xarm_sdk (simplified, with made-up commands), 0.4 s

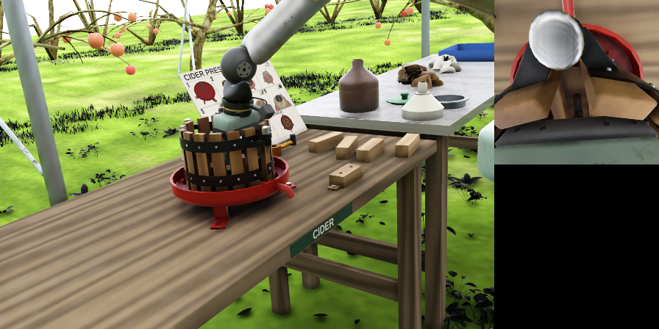R 625 292 98, 18 0 -98, 0 100 0, 106. Base. Camera -138 1097 445, 64 -71 -30, -76 -64 -10
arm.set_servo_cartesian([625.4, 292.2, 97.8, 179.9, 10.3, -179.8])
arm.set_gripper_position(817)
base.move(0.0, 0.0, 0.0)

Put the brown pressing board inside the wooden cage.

arm.set_servo_cartesian([625.2, 292.1, 96.8, 180.5, 10.0, -179.7])
arm.set_gripper_position(850)
base.move(0.0, -0.1, 0.0)
